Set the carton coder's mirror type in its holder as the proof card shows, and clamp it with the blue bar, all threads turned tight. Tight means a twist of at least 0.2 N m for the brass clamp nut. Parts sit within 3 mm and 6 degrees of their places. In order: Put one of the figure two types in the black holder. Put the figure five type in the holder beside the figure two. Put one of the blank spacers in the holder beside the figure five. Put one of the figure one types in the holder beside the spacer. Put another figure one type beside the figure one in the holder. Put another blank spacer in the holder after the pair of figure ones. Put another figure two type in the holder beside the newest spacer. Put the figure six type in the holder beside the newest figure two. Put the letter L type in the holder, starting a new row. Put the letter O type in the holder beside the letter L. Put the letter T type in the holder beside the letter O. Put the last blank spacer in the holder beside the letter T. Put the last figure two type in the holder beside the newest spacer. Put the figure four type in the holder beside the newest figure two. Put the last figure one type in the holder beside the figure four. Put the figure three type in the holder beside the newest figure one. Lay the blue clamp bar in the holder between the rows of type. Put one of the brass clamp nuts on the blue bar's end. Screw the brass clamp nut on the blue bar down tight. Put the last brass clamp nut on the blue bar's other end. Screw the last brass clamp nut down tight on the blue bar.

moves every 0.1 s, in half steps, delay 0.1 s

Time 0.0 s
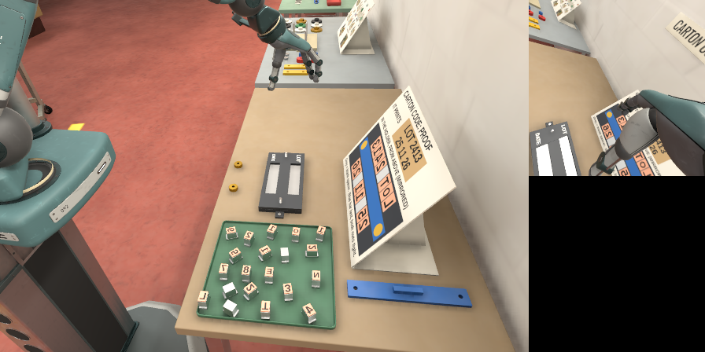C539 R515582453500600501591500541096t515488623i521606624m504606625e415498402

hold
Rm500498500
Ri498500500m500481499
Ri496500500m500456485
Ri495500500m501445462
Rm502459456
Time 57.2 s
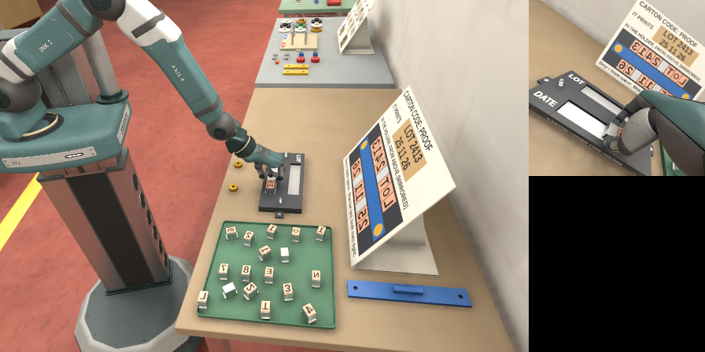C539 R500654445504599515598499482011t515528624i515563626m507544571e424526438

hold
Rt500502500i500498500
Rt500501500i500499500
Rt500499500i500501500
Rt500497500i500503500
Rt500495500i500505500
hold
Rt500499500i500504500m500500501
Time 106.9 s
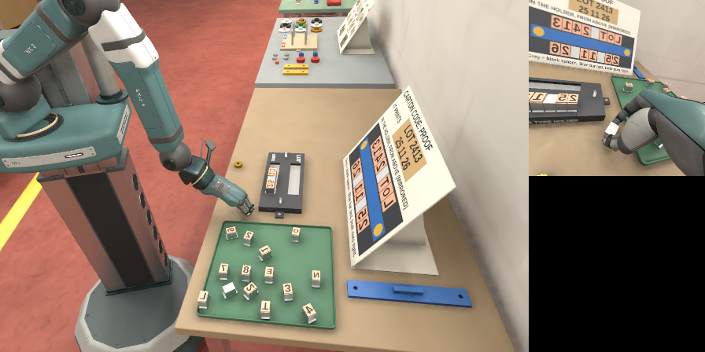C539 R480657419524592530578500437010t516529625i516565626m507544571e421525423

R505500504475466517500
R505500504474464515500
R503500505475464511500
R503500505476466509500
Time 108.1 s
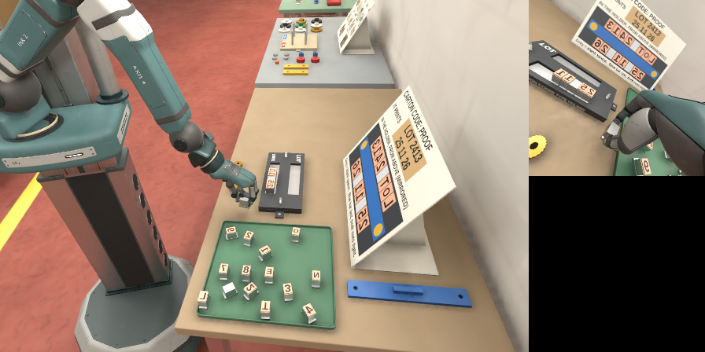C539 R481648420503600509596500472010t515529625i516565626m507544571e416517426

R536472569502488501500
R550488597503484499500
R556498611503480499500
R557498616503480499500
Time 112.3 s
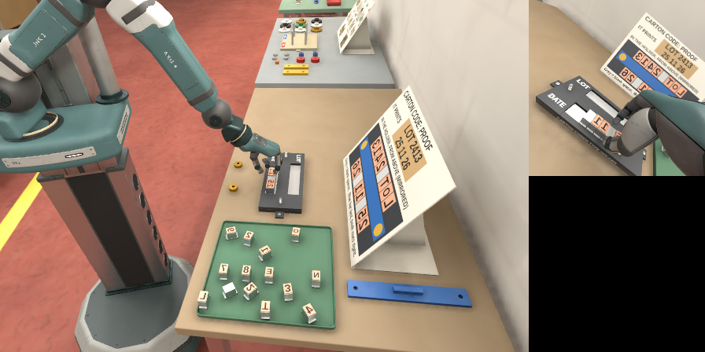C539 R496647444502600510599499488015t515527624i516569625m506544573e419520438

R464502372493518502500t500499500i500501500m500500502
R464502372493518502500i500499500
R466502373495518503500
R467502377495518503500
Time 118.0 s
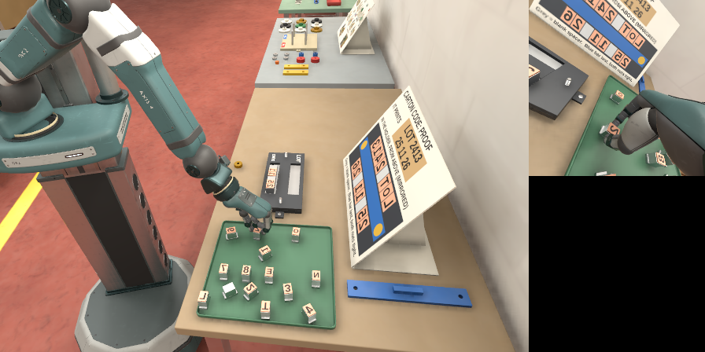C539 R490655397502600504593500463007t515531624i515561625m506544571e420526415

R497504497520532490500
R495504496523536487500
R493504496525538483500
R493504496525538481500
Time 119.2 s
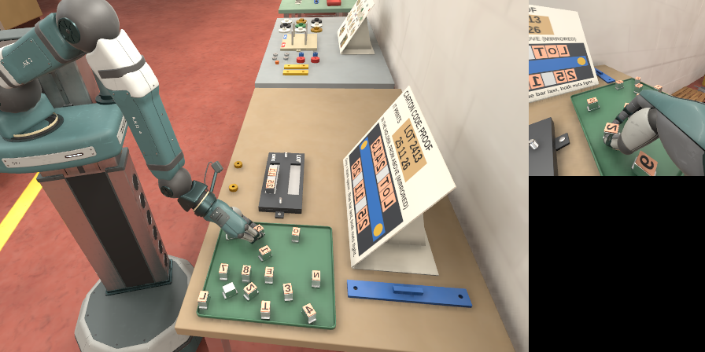C539 R489656397559574532547500412007t515531624i515561625m506544571e423533411

R496506501512512477500
hold
hold
Rt500502500
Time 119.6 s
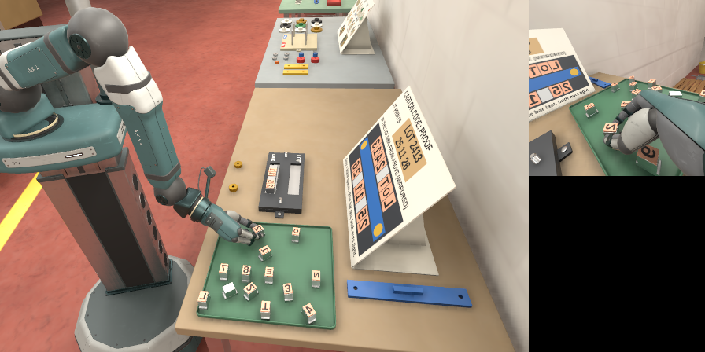C539 R489657397571563532540501408007t515531624i515561625m506544571e425539410

Rt500501500i500499500
Rt500499500i500501500
Rt500497500i500503500
Rt500495500i500505500
Rt500494500i500507500m500500502
Rt500497500
Rm500500502
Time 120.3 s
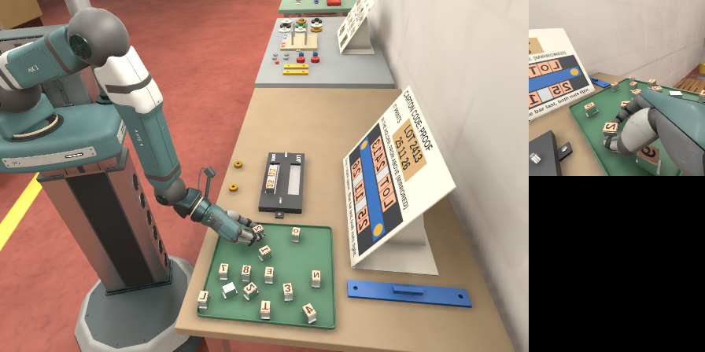C539 R489657397571563532540500409014t515526624i516566625m506544571e425539410

R500498500m500500502
R500488500
R500476500498498499500t500498500i499502500
R500470500485490506500
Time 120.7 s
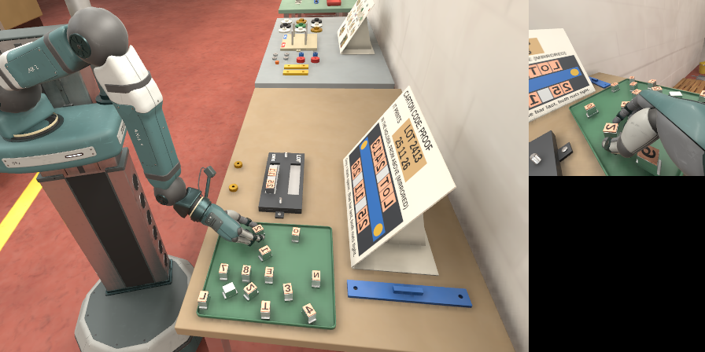C539 R489656397571563532540500409017t515525624i516569625m506544574e425538410

R502470501470480513500
R504478501458472520500
R505488504453466522500
R505494504451464522500
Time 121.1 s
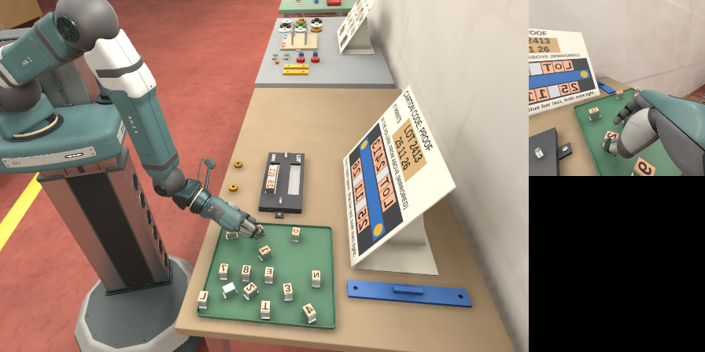C539 R489651397562574527552488415019t515523624i515571625m506544574e422532412

R504496506449464521500
R504496506449462521500
R504496506451462522500
R504498508451462522500
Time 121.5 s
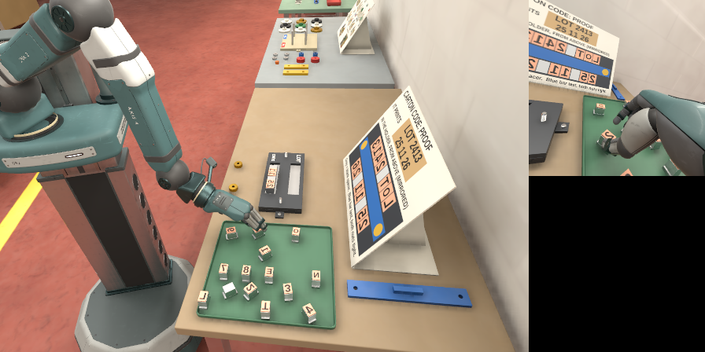C539 R489650397544589511574470440019t515523624i515571625m506544574e421528413

R504498508451460522500
R504498508451460522500
R504498508451460520500
R501500509451460520500
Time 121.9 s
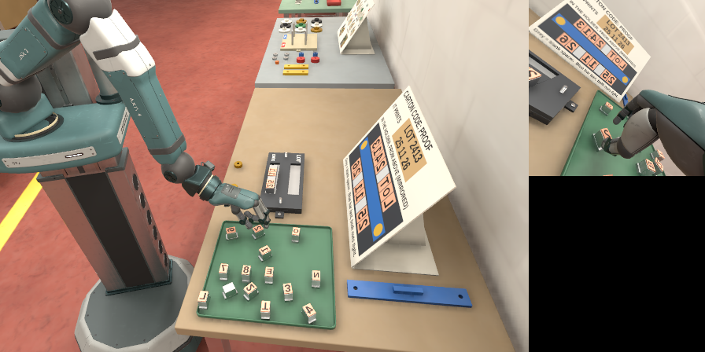C539 R489650397530595488591468475019t515523624i515571625m506544574e420526416

R501502509451458520500
R499502508451458520500
R500502506452458518500
R498502506452458518500
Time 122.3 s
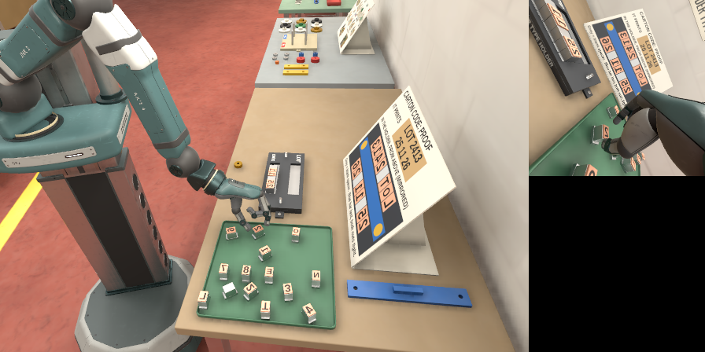C539 R490650398524590463597479513019t515523624i515571625m506544574e420525418

R498506506455460517500
R499514504469472511500
R499524502483484507500
R500524500493494502500
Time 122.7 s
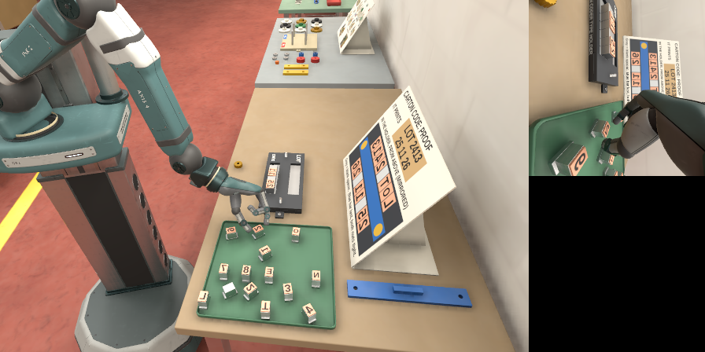C539 R489651398528578444591498542019t515523624i515571625m506544574e421526420

R500516500t500505500i500495500
R499508502500500500500
Rt500505500i500495500
Rt500504500i500495500
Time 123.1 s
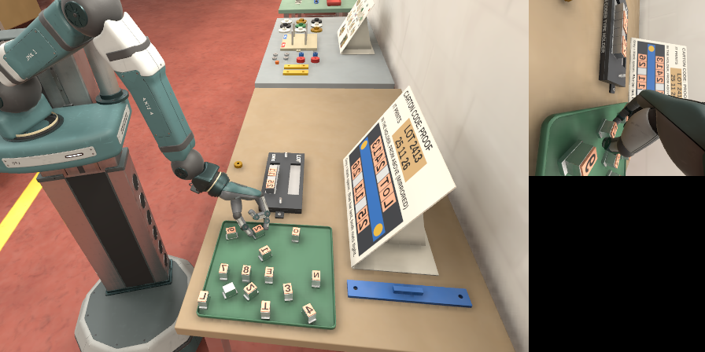C539 R489655398528577442590500544014t515526624i515568625m506544574e423529420

Rt500504500i500495500
Rt500501500i500498500
Rt500502499i500497499m500500499
Rm500500498
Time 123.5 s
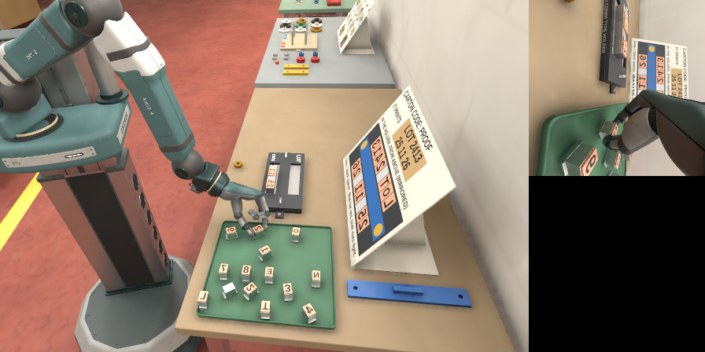C539 R489655398528577443590500544011t515528625i515565626m506544574e423529420

Rt501505499i501495499m500500497
Rt500505499
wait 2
R501500498504502501500
R501502498508506503500
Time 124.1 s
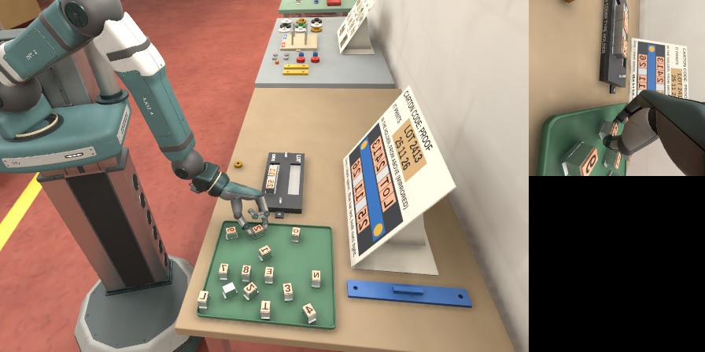C539 R489655398528577443590500544011t515529624i515564626m506544571e423529420

R501500496515512507500
R503500497522518509500
R504500495528524511500
R504500495532530511500
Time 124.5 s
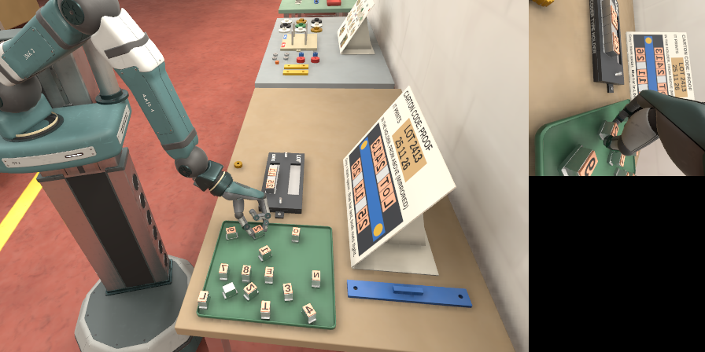C539 R490655398519585450594500535010t514529624i515564626m506544571e422527419

R504498495533534509500t502504500m500500499
R504500495534536507500
R504500495532536504500
R502502494531538502500
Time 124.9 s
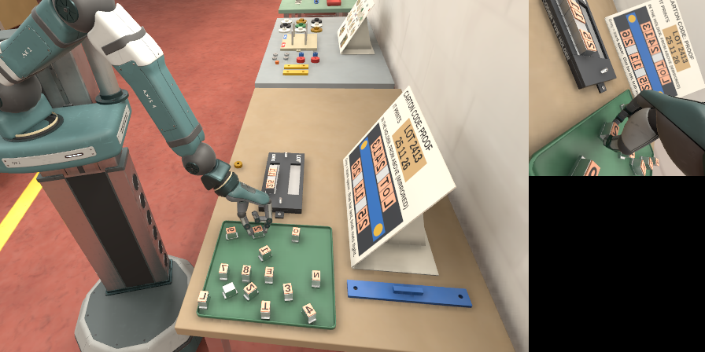C539 R490656398504595469599500511011t515529625i515564626m506544570e421526418

R502500494530538499500
R500502494530540499500
R500502494528540497500
R497502495527540494500
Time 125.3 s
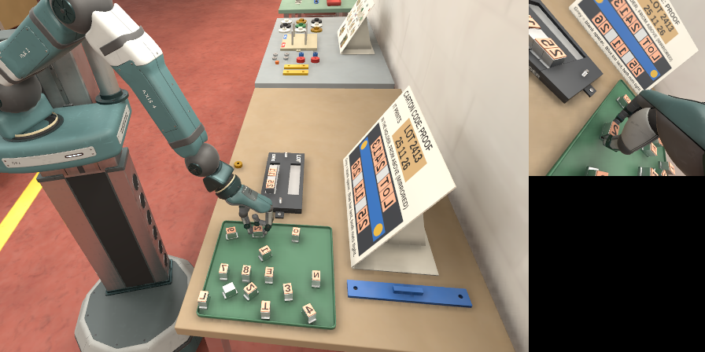C539 R490656397498600490599500483011t515529625i515564626m506544570e420526417

R497502495526540492500
R497502495527540490500
R496504494525540487500
R496504494526540485500
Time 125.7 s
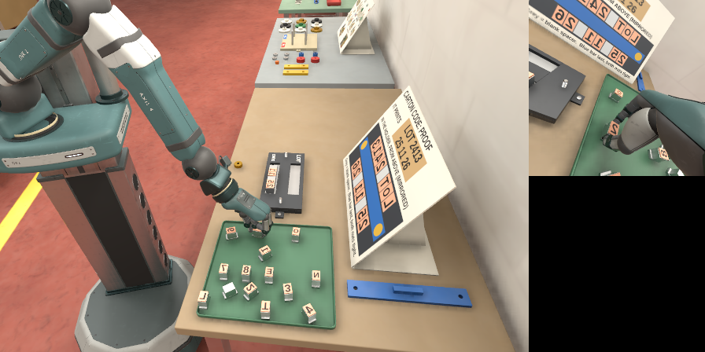C539 R490656397504599509590500456011t515529625i515564626m506544570e420526415

R496504494525538483500
R495504496523534482500
R497504497515522488500
hold
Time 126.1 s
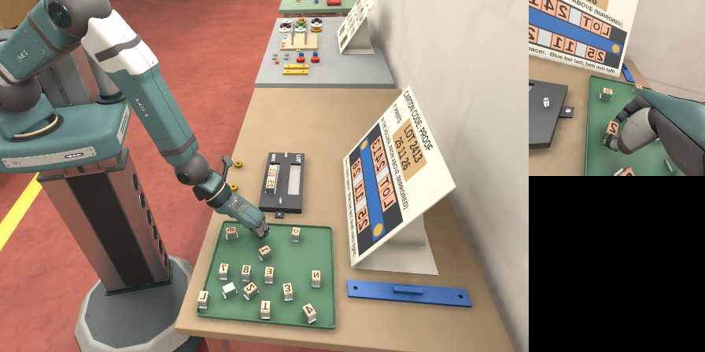C539 R490656397520595523575500434011t515529625i515564626m506544570e420527414

R498492499
R498478499
R500456500
R501442509500498500500
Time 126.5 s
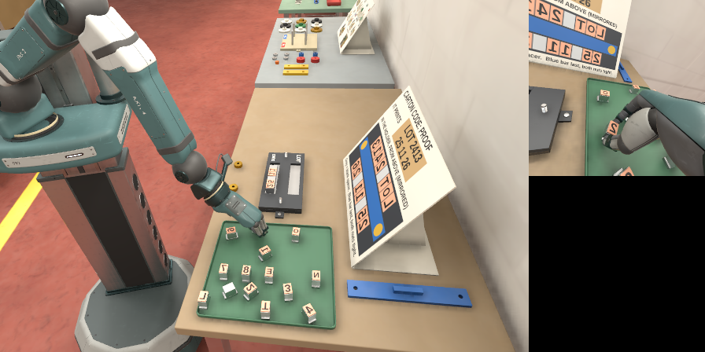C539 R489654397521595523574500433011t516528625i515564626m506544570e419526414

R507446536500492500500
R513464568499484502500
R519482601497478501500
R524494624497472501500
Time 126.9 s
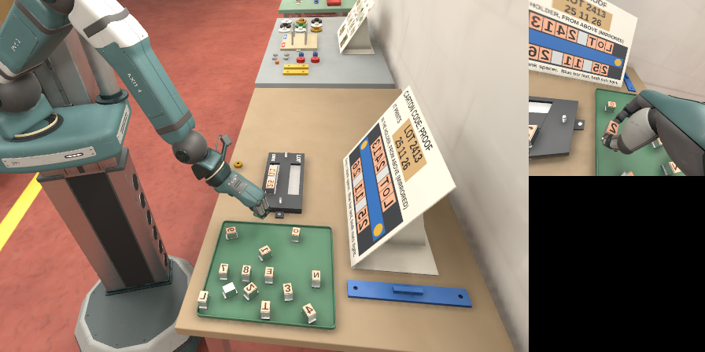C539 R491644406519595524579500439011t516528625i515564626m506544570e415518418

R528496633497470501500
R526498637499470502500
R526498639500472500500
R526498637500472500500
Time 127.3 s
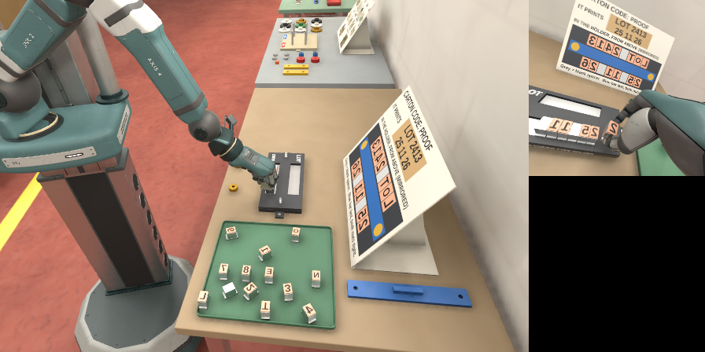C539 R496644433512596526590500456011t516528625i515564626m506544570e418518430

R525498635498472499500
R524500626498474499500
R518510599500480500500
R512520567500488500500
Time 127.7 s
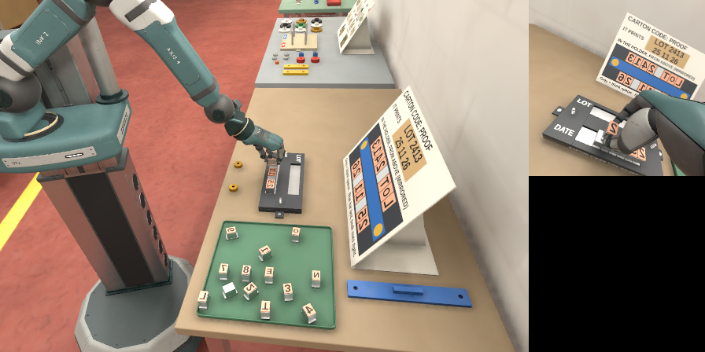C539 R501644458507596527597500474011t516528625i515564626m506544570e420520443

R504532533500494500500
R501534511
R498526499
R499512497
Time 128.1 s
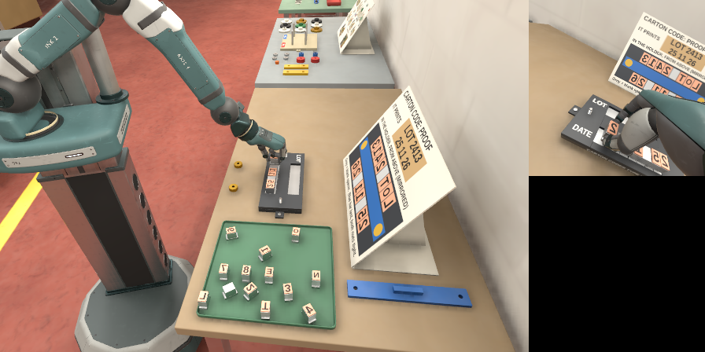C539 R502650464506596527598500478011t516528625i515564626m506544570e423526447

hold
hold
R500500500
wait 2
R497502495500502500500
R497504489
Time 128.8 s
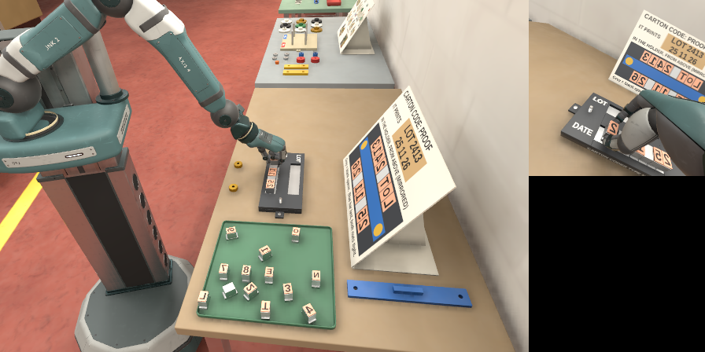C539 R502651464506596527598500478011t516528625i515564626m506544570e424527447

R497510489
R497514495
R496514499
R496510499
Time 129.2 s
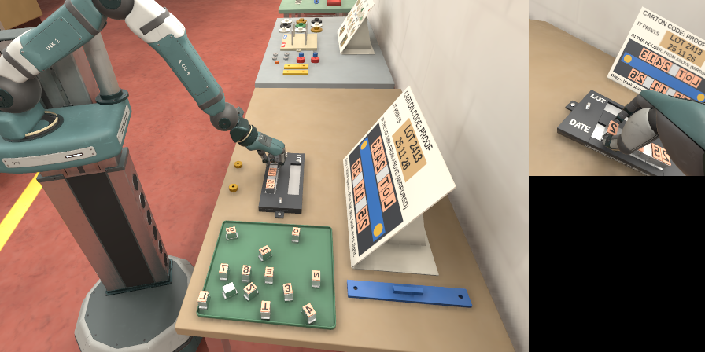C539 R502653462506596527597500477011t516528625i515564626m506544570e424528446

hold
hold
R498502499
hold
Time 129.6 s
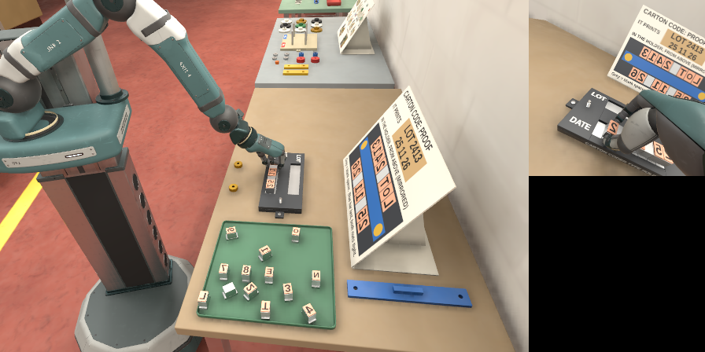C539 R501654462507596527597500477010t516529625i515564626m506544570e425529446

hold
Rt500503499i500497499
Rt500501500i500499500
Rt500499500i500501500
Rt500496500i500503500
Rt500494500i500505500
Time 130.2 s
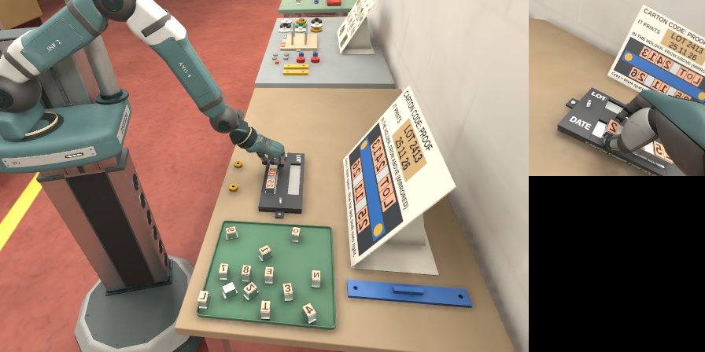C539 R501654462507596527597500477011t516529625i515566626m506544570e425529446

Rt499493500i500505500m500500502
hold
Ri499503499m500500502
R502498501t499500499m500500502
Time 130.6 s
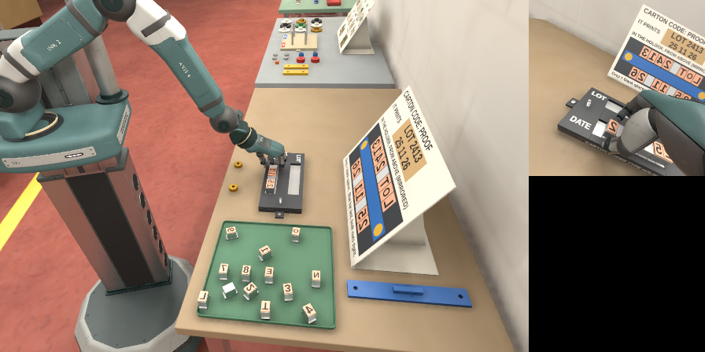C539 R501654462506596527597500477019t516523625i516570626m506544572e425529446

R501488504
R500476506500498500500t500501500i500500501
R493466496494494498500i500499500m500500501
R484462478488490498500
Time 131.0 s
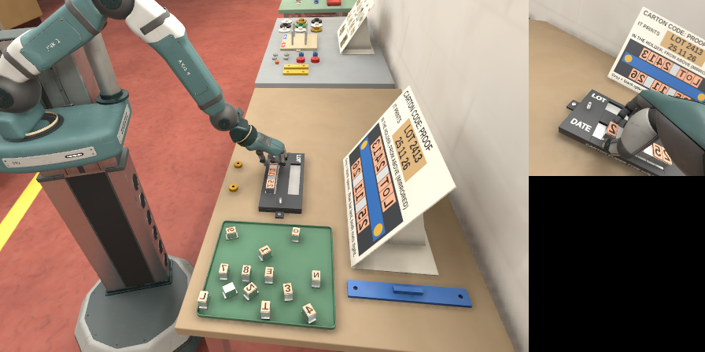C539 R501652463506596527597500477020t515523624i515572625m506544573e424527446

R470474444480486498500
R459490413472482495500i500499500
R453500394468480496500
R450502389465480497500
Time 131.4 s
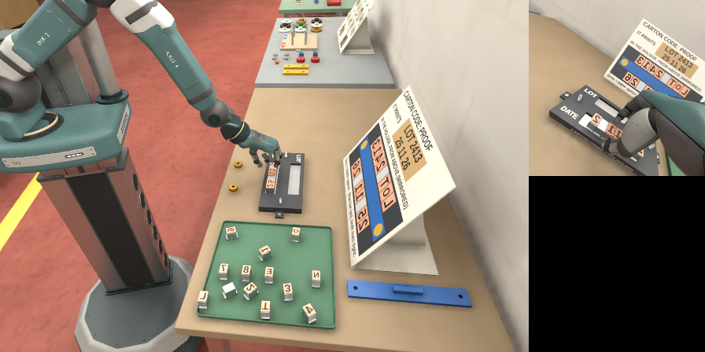C539 R496647452507599514599495487020t515523625i515571625m506544574e420521442

R449500386465480499500
R449502386464482501500
R450502384463482503500
R449504386463482503500
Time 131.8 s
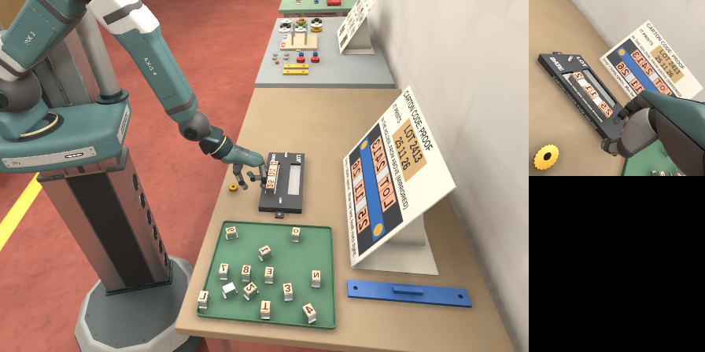C539 R486647429508599490600492503020t515523625i515571625m506544574e417517432

R452502391465484503500
R455502399469486505500
R466502419475490504500
R476502444482494503500
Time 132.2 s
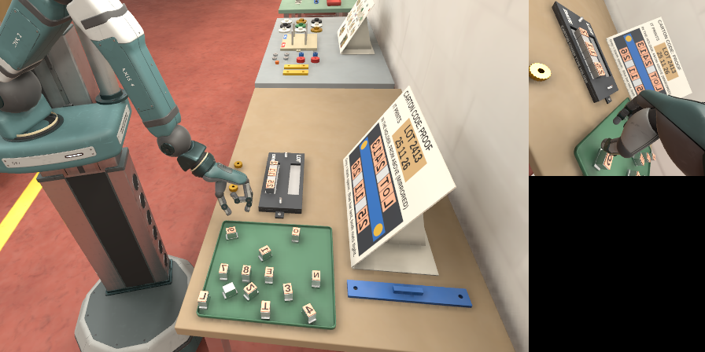C539 R476648406509594468599497516020t515523625i515571625m506544574e414515422

R487502468491496503500
R493500483
hold
hold
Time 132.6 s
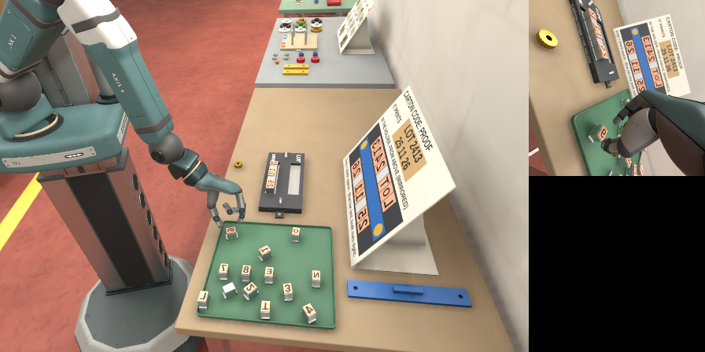C539 R473648398508591460598500520019t515523625i515571625m506544574e413515419

hold
hold
hold
R501512498498500499500
R499524497
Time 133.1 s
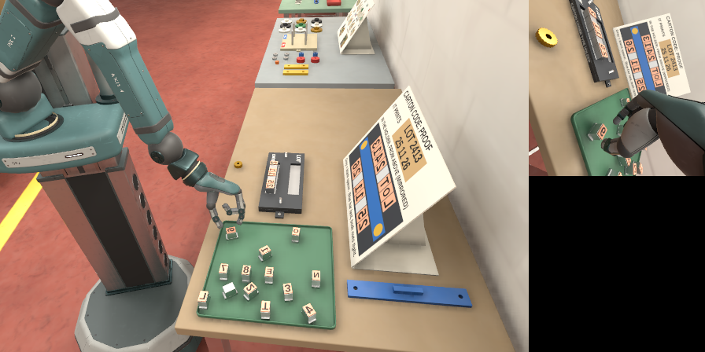C539 R473648398508591460598500520019t515523625i515571625m506544574e413515419

R501530498
R501528498
R500520500
R500512500
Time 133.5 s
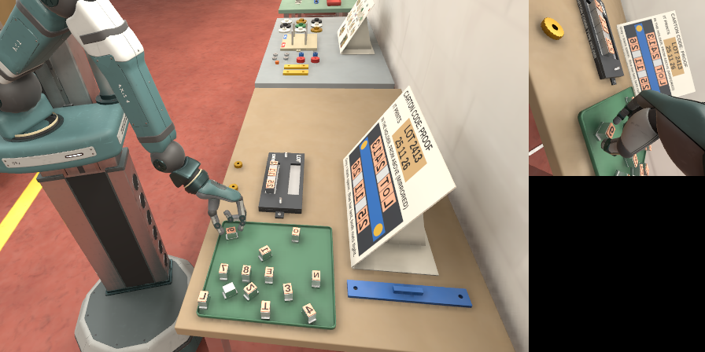C539 R473654397508591459598500520020t515523625i515571625m506544574e416519417

R500504500
hold
Rt500506500i500495500
hold
Ri500495500
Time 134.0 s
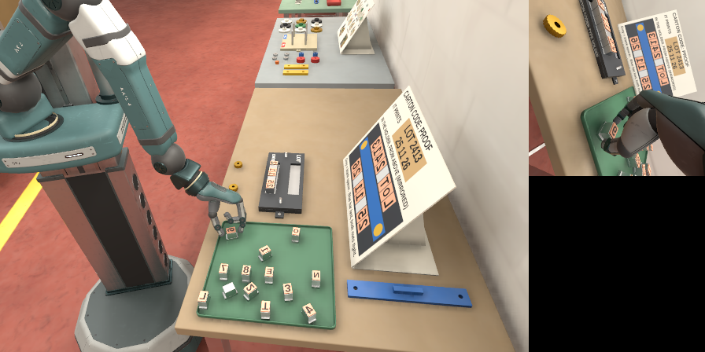C539 R473655397508591459598500520018t515524625i515570625m506544574e417521417

Rt499505500i500495500
Rt499505500i500495500
Rt500502499i500498499
Rt501502499i501498499m500500498
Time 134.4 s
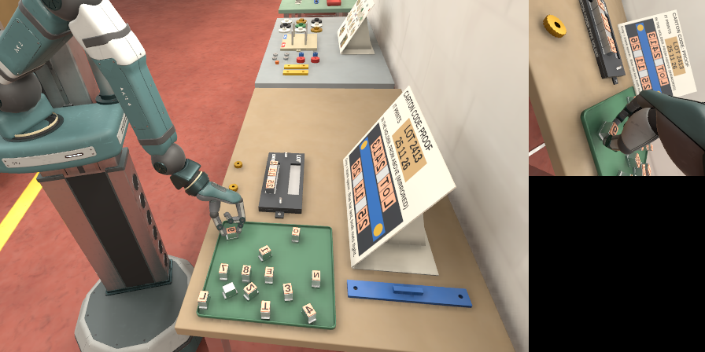C539 R473655397508591459598500520011t515529625i515565626m507544574e417521417

Rm500500497
hold
hold
R499488502
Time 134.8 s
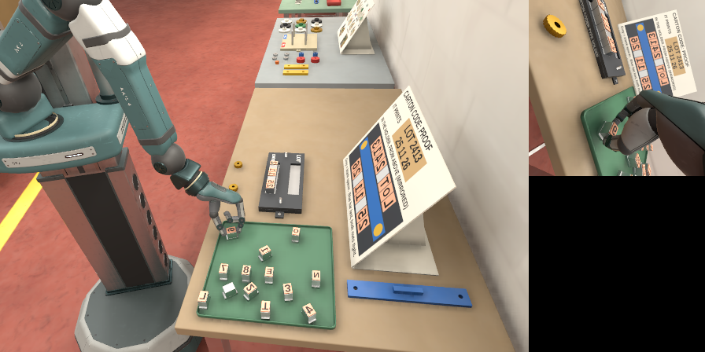C539 R473655397508591459598500520011t516529624i516565625m507544571e417521417

R499474502
R500454500500500500500
R500442500504504501500
R503450505519516506500
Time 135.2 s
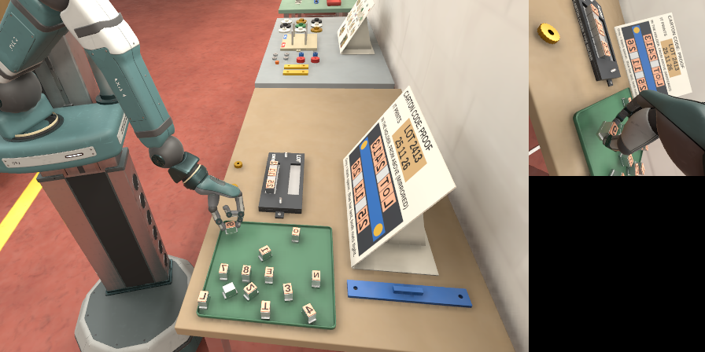C539 R473648398508591460598500520011t516529624i516565625m507544571e414517418

R506468513532532511500
R510488516541542516500
R511498516542548518500
R509502518542552520500
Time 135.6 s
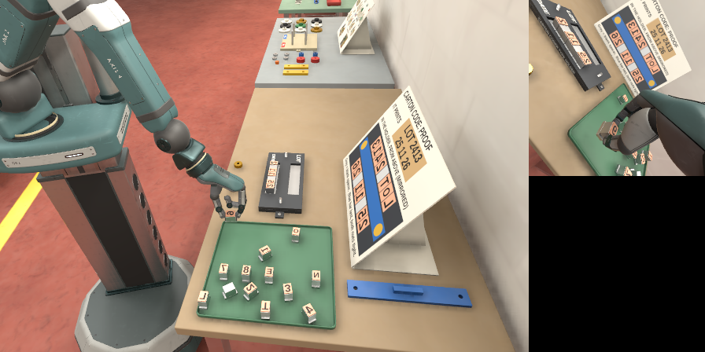C539 R474643401493598482600507497011t516529624i516565625m507544571e409511420

R509504518538554519500
R509504518535554520500
R508504520533556521500
R506506519530558523500
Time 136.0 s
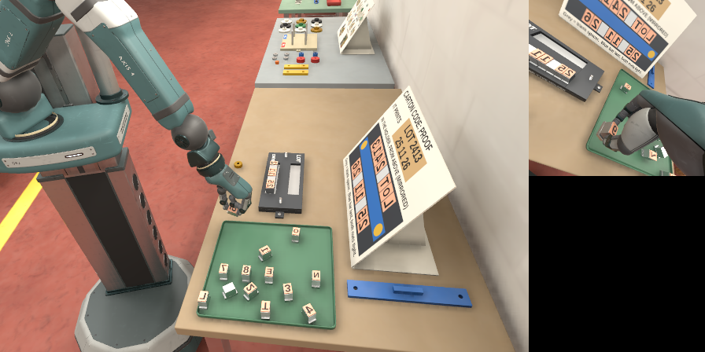C539 R475644406478597514590526464011t516529624i516565625m507544571e411513420

R504506518526558523500
R504506518523558525500
R504506520518560527500
R506506521516560528500
